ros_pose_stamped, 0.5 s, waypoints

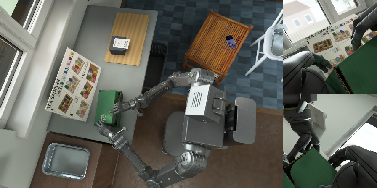R 554 21 943, 78 34 -53, 42 35 84, 40, tips 12 15 104, 20 67 105, 6 67 105, -8 33 55, -18 33 50. L 601 99 921, 42 -39 -82, -83 19 -52, 58, tips 14 -8 102, 20 -78 105, 5 -78 105, -8 -33 56, -18 -33 49. Base. Camera 222 199 2095, 15 -27 -95, -98 -19 -10
right_pose: {position: {x: 0.5543, y: 0.0214, z: 0.9427}, orientation: {x: 0.420, y: 0.767, z: 0.383, w: 0.299}}
right_gripper: {position: 0.0396}
right_thumb: {thumb_x: 0.0123, thumb_y: 0.0145, thumb_z: 0.1039}
right_index: {index_x: 0.0202, index_y: 0.0670, index_z: 0.1051}
right_middle: {middle_x: 0.0055, middle_y: 0.0665, middle_z: 0.1053}
right_ring: {ring_x: -0.0079, ring_y: 0.0333, ring_z: 0.0549}
right_little: {little_x: -0.0181, little_y: 0.0327, little_z: 0.0499}
left_pose: {position: {x: 0.6011, y: 0.0986, z: 0.9210}, orientation: {x: -0.563, y: 0.771, z: -0.294, w: 0.056}}
left_gripper: {position: 0.0575}
left_thumb: {thumb_x: 0.0142, thumb_y: -0.0082, thumb_z: 0.1021}
left_index: {index_x: 0.0198, index_y: -0.0783, index_z: 0.1053}
left_middle: {middle_x: 0.0055, middle_y: -0.0784, middle_z: 0.1054}
left_ring: {ring_x: -0.0081, ring_y: -0.0334, ring_z: 0.0556}
left_little: {little_x: -0.0182, little_y: -0.0332, little_z: 0.0495}
base: {forward: 0.0000, left: 0.0000, turn_left: 0.000}

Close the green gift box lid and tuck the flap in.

right_pose: {position: {x: 0.5457, y: 0.0169, z: 0.9289}, orientation: {x: 0.458, y: 0.813, z: 0.271, w: 0.236}}
right_gripper: {position: 0.0410}
right_thumb: {thumb_x: 0.0117, thumb_y: 0.0126, thumb_z: 0.1046}
right_index: {index_x: 0.0201, index_y: 0.0661, index_z: 0.1051}
right_middle: {middle_x: 0.0055, middle_y: 0.0664, middle_z: 0.1053}
right_ring: {ring_x: -0.0080, ring_y: 0.0333, ring_z: 0.0545}
right_little: {little_x: -0.0178, little_y: 0.0327, little_z: 0.0495}
left_pose: {position: {x: 0.6023, y: 0.0990, z: 0.9139}, orientation: {x: -0.563, y: 0.770, z: -0.295, w: 0.056}}
left_gripper: {position: 0.0761}
left_thumb: {thumb_x: 0.0096, thumb_y: 0.0099, thumb_z: 0.1001}
left_index: {index_x: 0.0198, index_y: -0.0782, index_z: 0.1053}
left_middle: {middle_x: 0.0054, middle_y: -0.0782, middle_z: 0.1054}
left_little: {little_x: -0.0181, little_y: -0.0333, little_z: 0.0495}
